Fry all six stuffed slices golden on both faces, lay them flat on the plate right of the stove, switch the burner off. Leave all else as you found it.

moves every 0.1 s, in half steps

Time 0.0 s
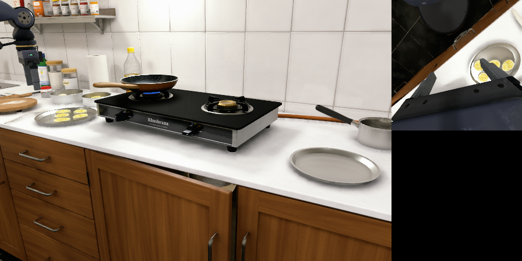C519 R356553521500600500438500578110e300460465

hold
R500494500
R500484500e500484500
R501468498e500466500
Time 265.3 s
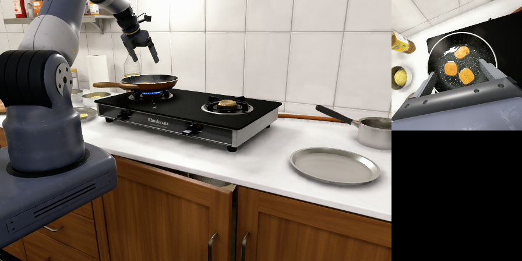C519 R450537572526587543585500448104e429464465

hold
hold
hold
hold
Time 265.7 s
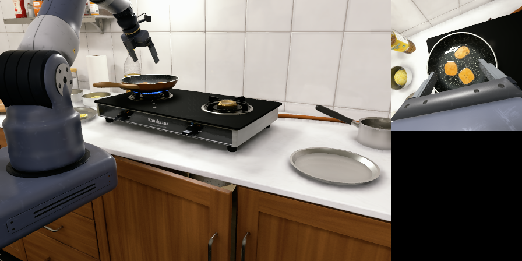C519 R450537572526587543585500448104e429464465

hold
hold
hold
hold
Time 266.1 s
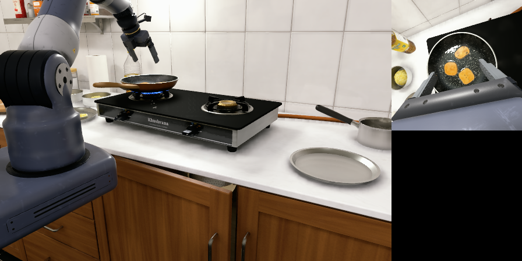C519 R450537572526587543585500448104e429464465

hold
hold
hold
hold
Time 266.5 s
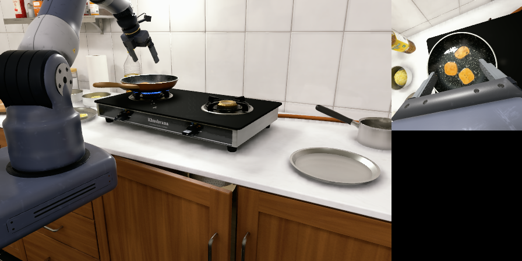C519 R450537572526587543585500448104e429464465

hold
hold
hold
hold
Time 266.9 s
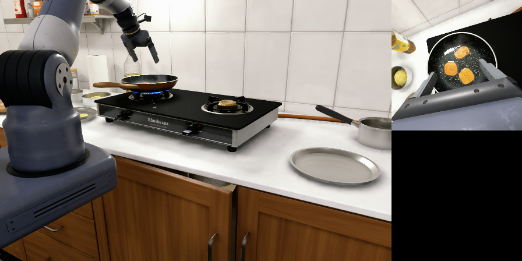C519 R450537572526587543585500448104e429464465

hold
hold
hold
hold
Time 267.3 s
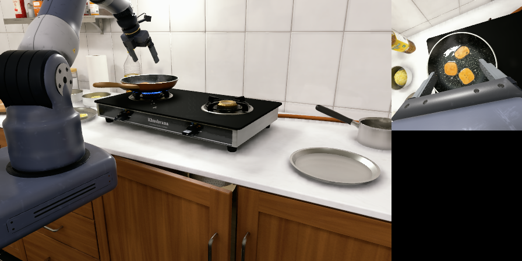C519 R450537572526587543585500448104e429464465

hold
hold
hold
hold
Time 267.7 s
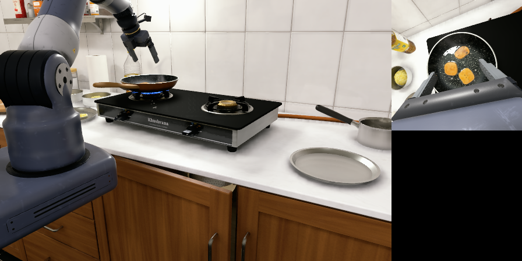C519 R450537572526587543585500448104e429464465

hold
hold
hold
hold
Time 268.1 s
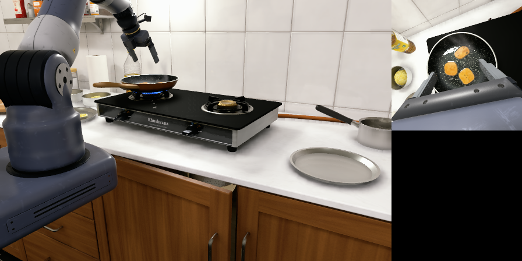C519 R450537572526587543585500448104e429464465

hold
hold
hold
hold
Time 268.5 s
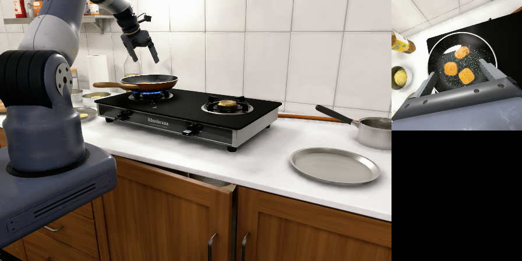C519 R450537572526587543585500448104e429464465

hold
hold
hold
hold
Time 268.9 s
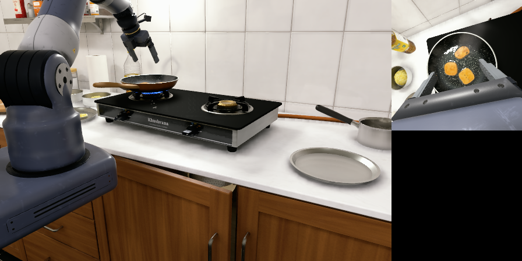C519 R450537572526587543585500448104e429464465

hold
hold
hold
hold
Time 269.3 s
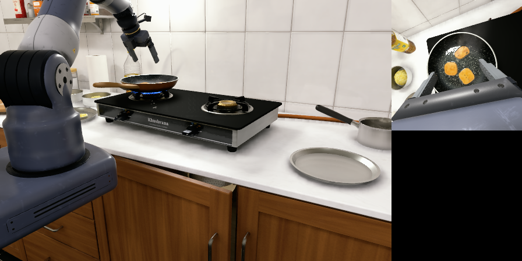C519 R450537572526587543585500448104e429464465

hold
hold
hold
hold
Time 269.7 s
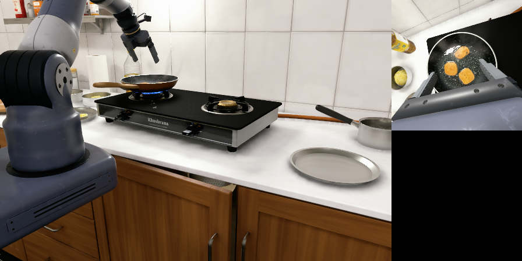C519 R450537572526587543585500448104e429464465

hold
hold
hold
hold
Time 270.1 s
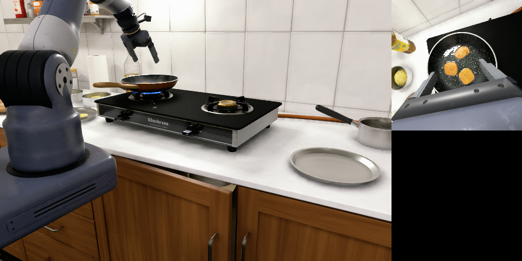C519 R450537572526587543585500448104e429464465

hold
hold
hold
hold
